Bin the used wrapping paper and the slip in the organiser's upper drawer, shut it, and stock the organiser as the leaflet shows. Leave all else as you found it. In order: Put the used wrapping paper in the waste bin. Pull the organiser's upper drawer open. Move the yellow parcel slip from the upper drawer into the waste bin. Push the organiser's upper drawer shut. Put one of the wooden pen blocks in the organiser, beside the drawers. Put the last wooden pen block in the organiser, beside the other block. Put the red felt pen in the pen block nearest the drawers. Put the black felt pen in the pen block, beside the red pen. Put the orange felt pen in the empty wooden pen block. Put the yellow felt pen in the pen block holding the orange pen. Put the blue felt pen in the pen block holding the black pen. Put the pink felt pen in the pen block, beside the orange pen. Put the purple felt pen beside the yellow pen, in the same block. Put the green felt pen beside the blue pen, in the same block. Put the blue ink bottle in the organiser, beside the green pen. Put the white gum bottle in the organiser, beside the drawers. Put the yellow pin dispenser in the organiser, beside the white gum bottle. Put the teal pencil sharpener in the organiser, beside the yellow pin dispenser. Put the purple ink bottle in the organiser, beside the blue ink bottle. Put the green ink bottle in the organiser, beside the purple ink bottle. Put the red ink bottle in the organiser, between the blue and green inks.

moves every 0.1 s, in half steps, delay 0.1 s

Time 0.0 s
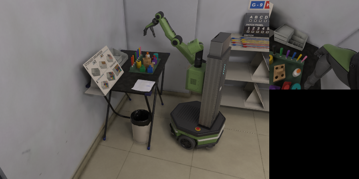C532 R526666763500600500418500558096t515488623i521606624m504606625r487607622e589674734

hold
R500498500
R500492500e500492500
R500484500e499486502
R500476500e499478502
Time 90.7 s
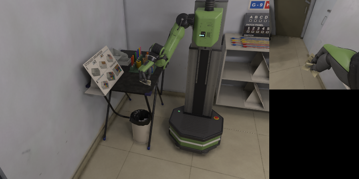C532 R509672543500598482413491452000t514539625i523548625m506549626r490543556e542674620

R500500500
B502500502
B508500501
B515500502
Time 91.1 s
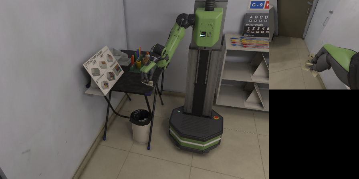C532 R511672541500598482414491450000t514539625i523548625m506549626r490543556e542674618

R498502496 B522500503
B528500504
B535500505
B541500506
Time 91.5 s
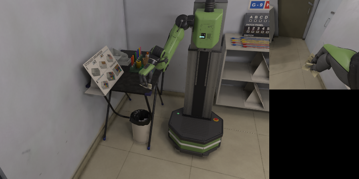C532 R508672530500598482414491450000t514539625i523548625m506549626r490543556e540674609

B547500507
B552500508
B557500508
B561500509
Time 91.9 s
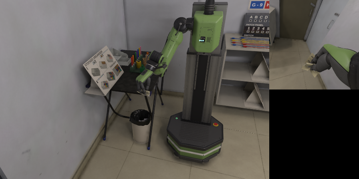C532 R504672509500598482415491448000t514539625i523548625m506549626r490543556e534674590

B565501510
B569501510
B571501509
B573500509
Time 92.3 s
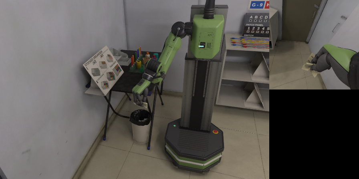C532 R498672479501598482417491446000t514539625i523548625m506549626r490543556e527674562

B574501510
B576501511
B576501510
B575500509
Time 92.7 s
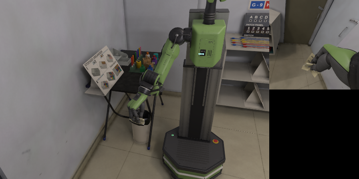C532 R493672445501598482418491443000t514539625i523548625m506549626r490543556e519674529

B574500510
B573501511
B571501511
B567500508
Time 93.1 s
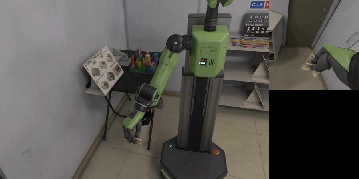C532 R489672412502598482420491441000t514539625i523548625m506549626r490543556e513674496

B563500507
B560500509
B556501509
B550500508
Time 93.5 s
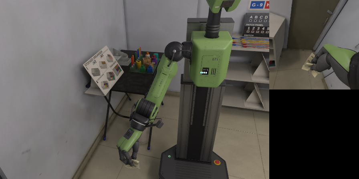C532 R486672384502598482421491439000t514539625i523548625m506549626r490543556e508674468

B544500506
B539500505
B533500505
B526500504
